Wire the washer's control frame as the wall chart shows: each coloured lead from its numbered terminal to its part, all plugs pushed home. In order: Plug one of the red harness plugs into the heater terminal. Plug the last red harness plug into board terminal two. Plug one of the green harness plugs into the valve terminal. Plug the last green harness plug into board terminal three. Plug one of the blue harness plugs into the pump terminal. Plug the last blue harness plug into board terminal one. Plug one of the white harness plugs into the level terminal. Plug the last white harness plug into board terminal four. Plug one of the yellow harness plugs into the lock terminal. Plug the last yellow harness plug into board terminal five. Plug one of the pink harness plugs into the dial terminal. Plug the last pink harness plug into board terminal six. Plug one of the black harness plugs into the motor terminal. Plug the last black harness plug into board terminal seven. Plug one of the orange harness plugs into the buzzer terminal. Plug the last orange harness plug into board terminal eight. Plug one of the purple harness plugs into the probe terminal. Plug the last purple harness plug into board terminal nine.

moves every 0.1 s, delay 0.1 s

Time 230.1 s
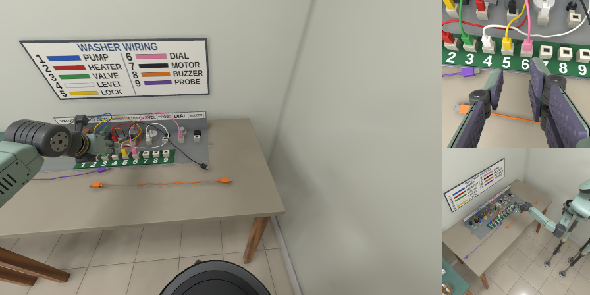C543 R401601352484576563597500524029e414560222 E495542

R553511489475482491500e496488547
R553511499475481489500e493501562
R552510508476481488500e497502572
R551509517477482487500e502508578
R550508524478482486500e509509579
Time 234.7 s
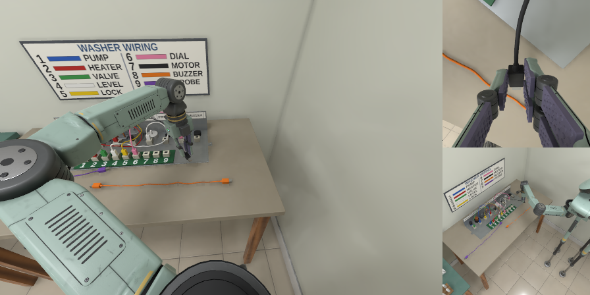C543 R458615369501600501574499567017e422555288 E495542

R454492492523517517500e474512446
R454494492524516515500e475518439
R454495492525516513500
R454495493526516511500
R454496496527516510500
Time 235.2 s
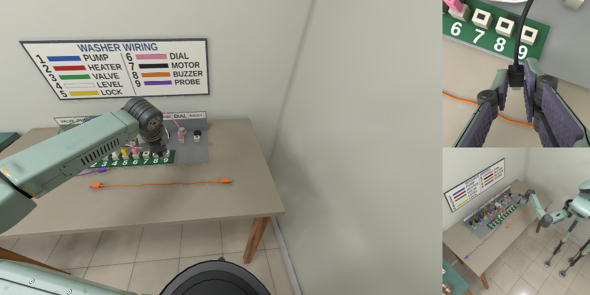C543 R434611364480586546591499541017e411559257 E495542

R455496500527516508500
R459497510526516506500
R462500521525514505500
R474510532518510503500
R489520537510505501500e498530522
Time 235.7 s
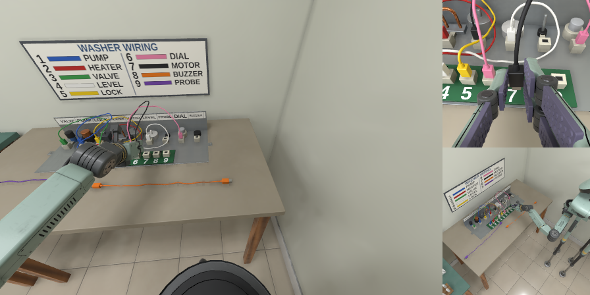C543 R412610369488553584599500514017e409583228 E495542

R498526530e498523523
R500526517502500500500e500519514
R500516507e501513506
hold
R501501500499500500500
